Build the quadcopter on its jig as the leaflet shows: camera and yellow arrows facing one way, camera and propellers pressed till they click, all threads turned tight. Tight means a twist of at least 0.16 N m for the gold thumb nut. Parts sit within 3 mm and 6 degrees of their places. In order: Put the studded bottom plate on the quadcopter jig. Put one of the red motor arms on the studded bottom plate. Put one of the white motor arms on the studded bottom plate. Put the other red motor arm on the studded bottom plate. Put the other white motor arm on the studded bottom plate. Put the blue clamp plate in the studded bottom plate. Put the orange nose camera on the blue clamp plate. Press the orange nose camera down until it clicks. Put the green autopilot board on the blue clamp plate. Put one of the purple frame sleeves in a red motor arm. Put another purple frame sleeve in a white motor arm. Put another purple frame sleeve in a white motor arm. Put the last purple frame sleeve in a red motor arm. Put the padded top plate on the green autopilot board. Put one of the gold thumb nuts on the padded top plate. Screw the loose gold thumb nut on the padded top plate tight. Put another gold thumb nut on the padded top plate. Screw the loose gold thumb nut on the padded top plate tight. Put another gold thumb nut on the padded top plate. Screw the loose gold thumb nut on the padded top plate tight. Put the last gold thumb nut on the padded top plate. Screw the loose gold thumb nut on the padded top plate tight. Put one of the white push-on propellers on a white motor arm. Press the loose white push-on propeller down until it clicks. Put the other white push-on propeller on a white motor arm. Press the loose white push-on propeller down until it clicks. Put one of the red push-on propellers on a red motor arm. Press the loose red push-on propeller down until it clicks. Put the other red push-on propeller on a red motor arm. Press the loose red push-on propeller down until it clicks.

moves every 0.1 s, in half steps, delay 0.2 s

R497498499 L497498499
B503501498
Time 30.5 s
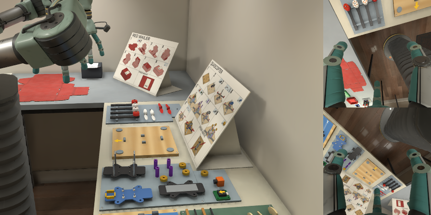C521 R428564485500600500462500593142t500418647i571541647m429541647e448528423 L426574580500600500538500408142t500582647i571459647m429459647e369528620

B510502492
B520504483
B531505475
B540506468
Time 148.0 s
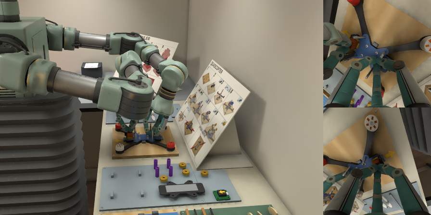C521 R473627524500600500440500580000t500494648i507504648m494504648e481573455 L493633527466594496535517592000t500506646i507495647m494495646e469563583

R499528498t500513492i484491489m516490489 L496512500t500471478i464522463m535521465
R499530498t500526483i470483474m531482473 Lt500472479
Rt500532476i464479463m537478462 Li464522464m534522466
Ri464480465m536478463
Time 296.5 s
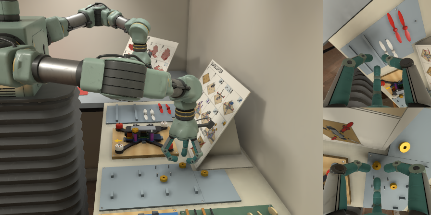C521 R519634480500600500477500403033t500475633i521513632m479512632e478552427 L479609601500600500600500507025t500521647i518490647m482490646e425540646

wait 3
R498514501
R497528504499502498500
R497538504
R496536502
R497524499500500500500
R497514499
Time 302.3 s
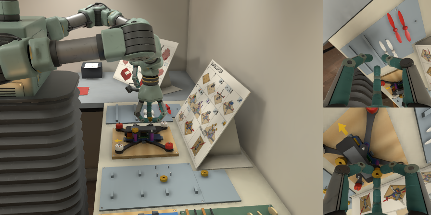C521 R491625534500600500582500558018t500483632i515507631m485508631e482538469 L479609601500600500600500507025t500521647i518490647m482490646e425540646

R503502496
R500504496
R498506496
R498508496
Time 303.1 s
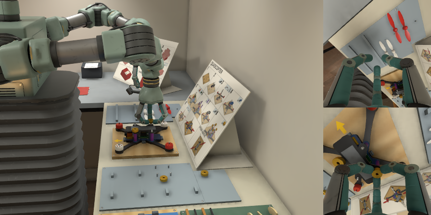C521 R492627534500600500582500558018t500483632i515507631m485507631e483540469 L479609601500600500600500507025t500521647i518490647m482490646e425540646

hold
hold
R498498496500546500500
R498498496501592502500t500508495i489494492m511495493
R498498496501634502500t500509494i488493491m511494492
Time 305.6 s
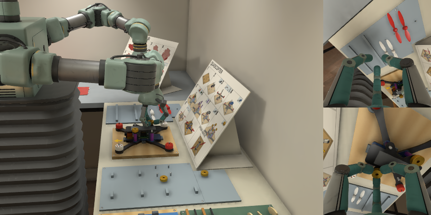C521 R492628534500600500401500511017t500483631i515507631m485507631e483561464 L479609601500600500600500507025t500521647i518490647m482490646e425540646

R498498496500654500500e491548500
R498498496500654500500
R498498496500654500500
R498498496500654500500
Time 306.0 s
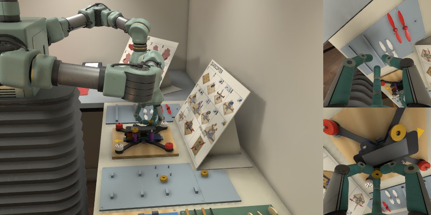C521 R492628534500600500441500581017t500483631i515507631m485507631e483567464 L479609601500600500600500507025t500521647i518490647m482490646e425540646

R498498496500648500500
R496498497500610500500
hold
hold
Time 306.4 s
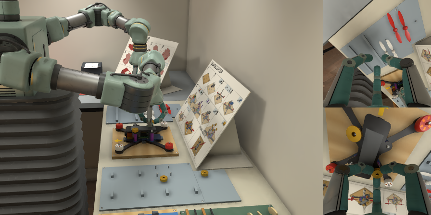C521 R492628534500600500519500598017t500484631i515507631m486507631e481574465 L479609601500600500600500507025t500521647i518490647m482490646e425540646

hold
hold
hold
Rt500504498i494496497m506496497
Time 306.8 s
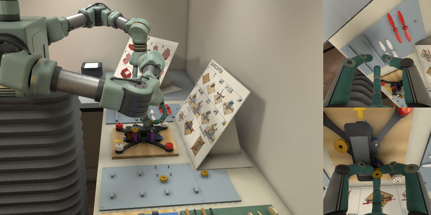C521 R492628534500600500546501589017t500484631i515507631m486507631e480576465 L479609601500600500600500507025t500521647i518490647m482490646e425540646

Rt500501500i499500500m501500500
Rt500498500i501501500m499501500
Rt500497500i502501500m498501500
Rt500496499i503501499m497501499
Rt500497500
hold
R499496498i500501501m499501501
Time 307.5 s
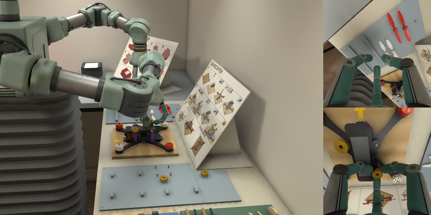C521 R492628534500600500546501589023t500480631i518509631m483509631e480576465 L479609601500600500600500507025t500521647i518490647m482490646e425540646

R499494498502476499500t500499501i500501501
R499492498502432499500t500499501i501501502m499502502
R499490498502386499500t500499501i501501501
R499492498500358500500m499501501
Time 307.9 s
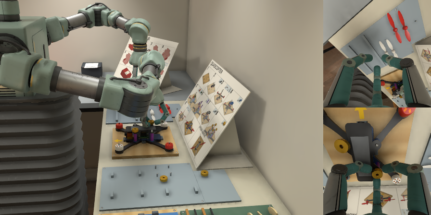C521 R492628534500600500541500591027t500478632i519510631m481510631e480576465 L479609601500600500600500507025t500521647i518490647m482490646e425540646

R498494496500348500500
R498496496500346500500
R498496496500344500500e506462499
R499496498500344500500
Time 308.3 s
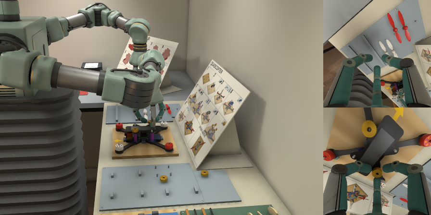C521 R492627534500600500470500595029t500478632i520511632m481511633e482570464 L479609601500600500600500507025t500521647i518490647m482490646e425540646

R497498499500342500500i500501500
R497498499500342500500
R497498499500342500500
R498496496500344500500
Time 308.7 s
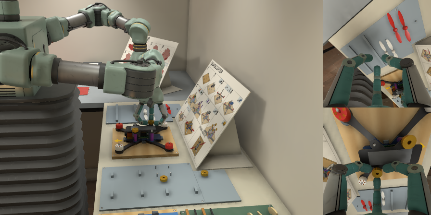C521 R492627534500600500409500542029t500477632i520511632m480511633e483563464 L479609601500600500600500507025t500521647i518490647m482490646e425540646

R498496496501344502500
R498496496501344502500
R499498498501344502500
R499498498502344499500
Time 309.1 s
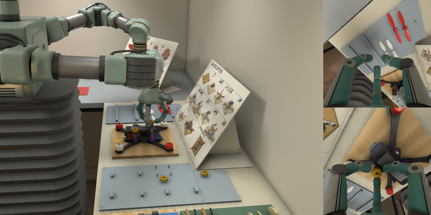C521 R492627534500600500409500460029t500477632i520512632m480511633e484557465 L479609601500600500600500507025t500521647i518490647m482490646e425540646

R499496498502344499500
R496496497502342499500
R496496497500342500500
R496498497500342500500e499482510
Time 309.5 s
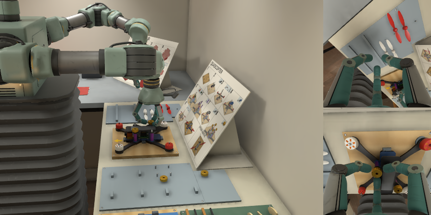C521 R492627534500600500469500405029t500477632i520512632m480511633e484551466 L479609601500600500600500507025t500521647i518490647m482490646e425540646

R499498498500344500500
R499498498500344500500
R499498498500344500500
R498496496500342500500
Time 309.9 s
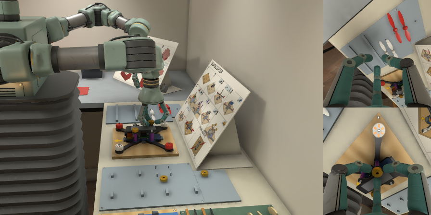C521 R492627534500600500550500414029t500477632i520512632m480511633e484547467 L479609601500600500600500507025t500521647i518490647m482490646e425540646

R498498496500342500500
R498496496501342502500
R499498498501344502500
R497498499500344500500
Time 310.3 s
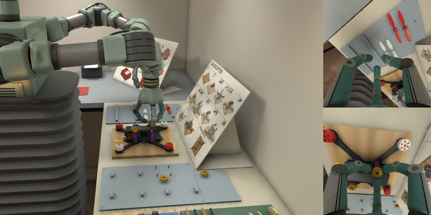C521 R492627534500600500598500480029t500477632i520512632m480511633e483543468 L479609601500600500600500507025t500521647i518490647m482490646e425540646

R497498499502368499500
R496496497502412499500
hold
hold
